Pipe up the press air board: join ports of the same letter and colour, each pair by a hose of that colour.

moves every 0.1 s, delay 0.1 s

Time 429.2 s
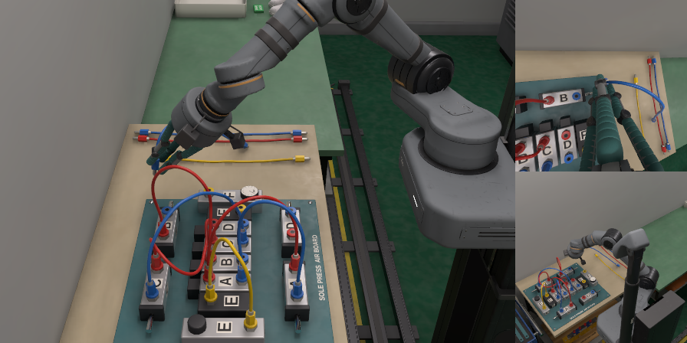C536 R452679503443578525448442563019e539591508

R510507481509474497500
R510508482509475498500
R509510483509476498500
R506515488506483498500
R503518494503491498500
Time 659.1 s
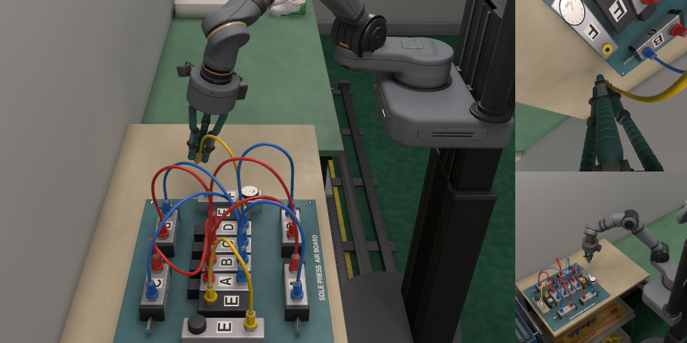C536 R471684520480598506493505400017e526587551

R514496486483518494500
R506502486480516496500
R499509487478514499500
R493514488479513501500
R493518493484510502500
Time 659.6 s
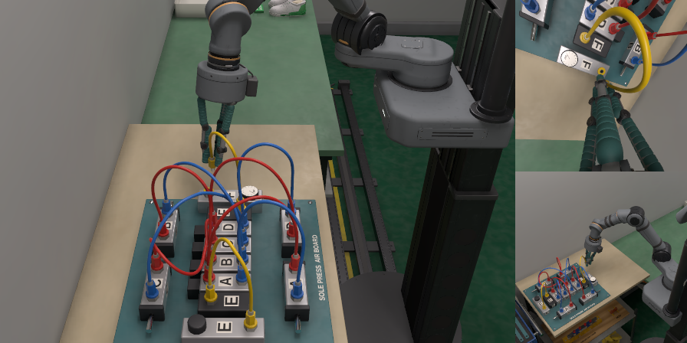C536 R478683512488597479462476411017e528584560

R496519497490506502500
R498513499495503501500
hold
hold
hold
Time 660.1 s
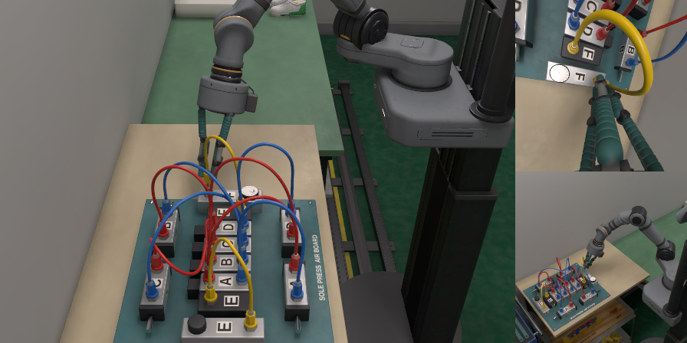C536 R476690510483592465453461421017e526587565

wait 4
R500503500
R500507500499500499500
R500509500
R500508500
R501508501
